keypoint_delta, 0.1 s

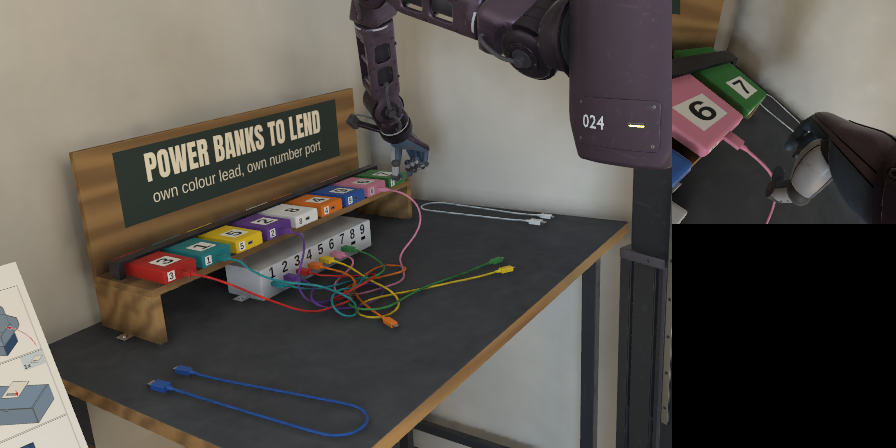R 114 352 1463, -5 100 4, 61 0 79, 14, tips 14 21 90, 14 58 91, 6 37 62, -9 34 55, -18 33 50. Base. Camera 1322, -2 29 96, 100 9 0

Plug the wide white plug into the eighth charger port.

R510490493513501493508501486t500500500i500500500m499500499r500500499l500500500
